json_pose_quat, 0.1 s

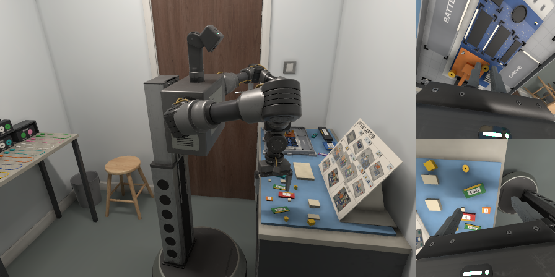R 397 -187 904, 0 0 -100, -93 -36 0, 110. L 435 512 864, 0 0 -100, -91 -42 0, 22. Base. Camera 414 -1078 1509, -26 88 -40, 96 27 -4
{"right": {"position": [0.397, -0.187, 0.904], "rotation": [0.000, -0.825, 0.565, 0.001], "gripper": 0.110}, "left": {"position": [0.435, 0.512, 0.864], "rotation": [0.001, -0.843, 0.537, 0.002], "gripper": 0.022}, "base": [0.000, 0.000, 0.000]}

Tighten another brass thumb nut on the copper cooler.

{"left": {"position": [0.435, 0.512, 0.865], "rotation": [0.001, -0.953, 0.302, 0.002]}}
